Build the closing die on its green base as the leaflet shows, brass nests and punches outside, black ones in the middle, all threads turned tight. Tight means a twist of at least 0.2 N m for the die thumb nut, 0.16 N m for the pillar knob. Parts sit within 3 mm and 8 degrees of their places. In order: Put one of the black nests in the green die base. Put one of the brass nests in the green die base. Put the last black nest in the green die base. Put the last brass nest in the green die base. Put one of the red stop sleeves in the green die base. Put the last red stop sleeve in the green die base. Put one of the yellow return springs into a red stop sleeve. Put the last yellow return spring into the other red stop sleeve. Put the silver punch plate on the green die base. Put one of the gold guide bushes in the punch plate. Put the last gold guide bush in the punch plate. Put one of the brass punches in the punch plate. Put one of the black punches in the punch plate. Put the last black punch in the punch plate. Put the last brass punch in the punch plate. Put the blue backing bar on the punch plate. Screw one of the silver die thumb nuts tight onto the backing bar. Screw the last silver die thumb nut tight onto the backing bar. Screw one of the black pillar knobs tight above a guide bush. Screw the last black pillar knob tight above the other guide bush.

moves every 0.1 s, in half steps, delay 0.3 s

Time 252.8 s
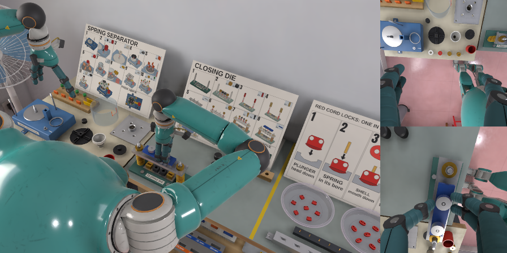C544 R484713436500600499472499404026t500477645i512520646m488520646e542662391 L395664465501600501587500452126t500575645i512426647m488426647e324623448

hold
R504480501500496500500t500496500i500504500m500504500
R513462504500490500500
R543456513500476500500i500503500
R573464522500460500500
R594476528500442500500
R603490534500428500500
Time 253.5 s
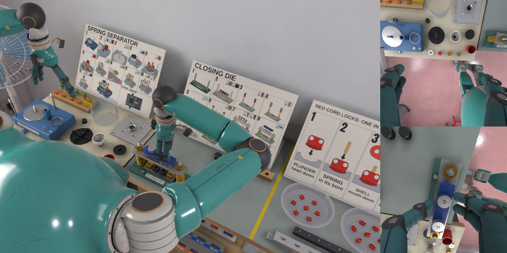C544 R485709436500600499475499403033t500474645i512525647m488524646e543660390 L395664465501600501587500452126t500575645i512426647m488426647e324623448

R599502532500426500500
R587514527500428500500
R574530523503432500500
R563546521503434500500
R551564515501436499500
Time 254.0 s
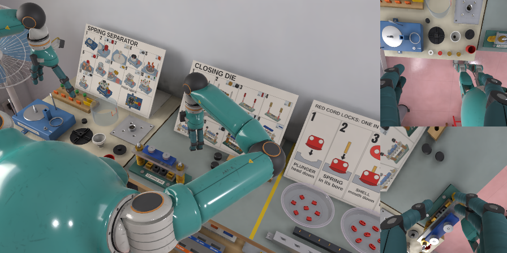C544 R507704443500600499522499403036t500473645i512526647m488526646e549655383 L395664465501600501587500452126t500575645i512426647m488426647e324623448

R541578511500438500500
R527586509500444500500
R519588506501450499500
R510572504501464499500
R504552501501480499500
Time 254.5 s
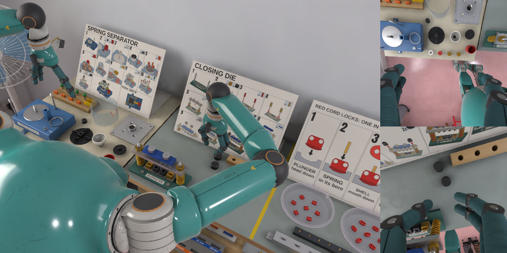C544 R525718449500600500578500437036t500473645i512526647m488526646e551660379 L395664465501600501588500452126t500575645i512426647m488426647e324623448

R500526500501492499500
hold
hold
R500500500
R501502501
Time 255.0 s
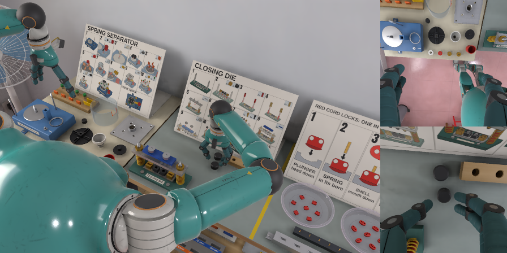C544 R528735450500600500592500462036t500473645i512526647m488526646e550667379 L395664465501600501587500452126t500575645i512426647m488426647e324623448

R501514501499500501500
R501528501
R500534500
R500530500
R501516501
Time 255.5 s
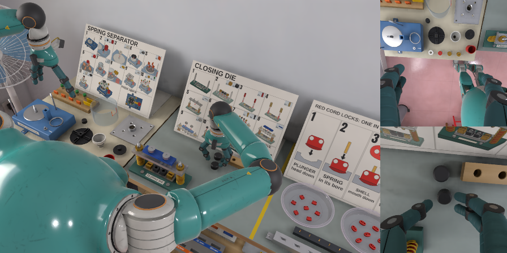C544 R528737450500600500592500462036t500473645i512526647m488526646e549668380 L395664465501600501587500452126t500575645i512426647m488426647e324623448

R500506500
hold
Rt500503500i500496500m500496500
Rt500504500i500495500
Ri500495500m500496500
Rt500504500i500495500m500496500
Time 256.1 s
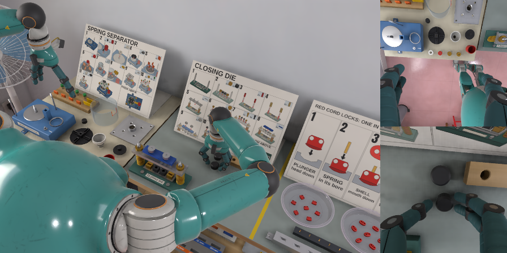C544 R528742450500600500592500462036t500473645i512526647m488526646e548671380 L395664465501600501587500452126t500575645i512426647m488426647e324623448

Rt500504500i500495500m500496500
Ri500495500m500496500
Rt500499500i500499500m500496500
Rt500502499i500498499m500499499
Rt500506498i500495498m500497499
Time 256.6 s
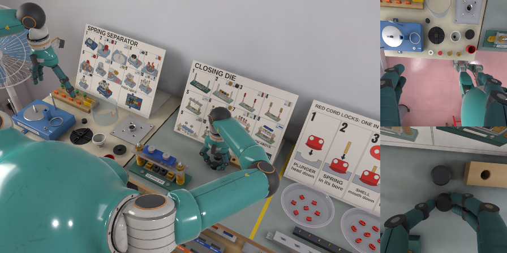C544 R528742450500600500592500462024t500478645i512519647m488520646e548671380 L395664465501600501587500452126t500575645i512426647m488426647e324623448

Rt500511497i500493498m500495498
Rt500510497
Ri500493498m500494498
Rm500493498
Ri500492497
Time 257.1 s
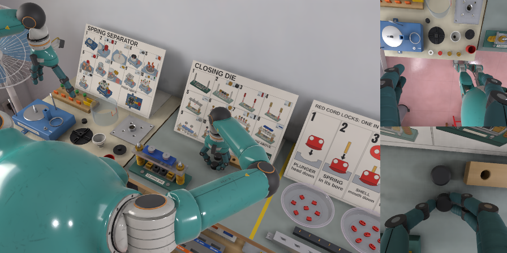C544 R528742450500600500592500462022t500480645i512518646m488519646e548671380 L395664465501600501587500452126t500575645i512426647m488426647e324623448

hold
R500496500501498501500t500509497
R500478500501494501500m500493498
R497456500500486500500
R493428502500468500500
R486412500500448500500
